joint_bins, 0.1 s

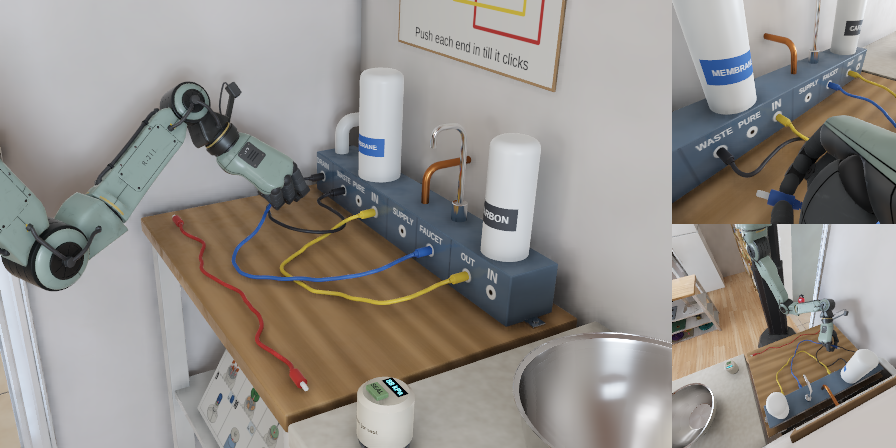R joints -51 24 99 -31 -91 92, 567 446 915, 26 50 -83, 79 -61 -12, 1, tips 23 40 129, 25 67 131, 8 54 75, -14 52 67. Torso joints 594. Base. Camera 568 -889 1465, 6 91 -41, 100 -7 0

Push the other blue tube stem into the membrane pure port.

130 136 114 123 122 143 0 128 128 128 128 128 128 128 128 128 128 128 128 128 128 128 128
